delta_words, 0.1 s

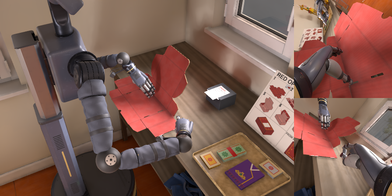R 116 1003 981, 6 86 50, 10 -50 86, 0, tips 33 78 95, 29 110 121, 5 40 64, -9 38 59, -22 37 55. L -63 1009 1317, 32 92 23, -54 -2 84, 96, tips 15 12 123, 21 -106 124, 4 -107 125, -13 -107 122, -28 -104 102. Base. Camera 1808, -3 63 78, 100 5 0

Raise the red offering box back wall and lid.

R right 17 down 4 away 23 ccw 3t501500500m500500500r500500500l500500500 L left 10 up 2 near 12 tipaway 2 tipright 4t500500500i500500500m500500500 B500500500
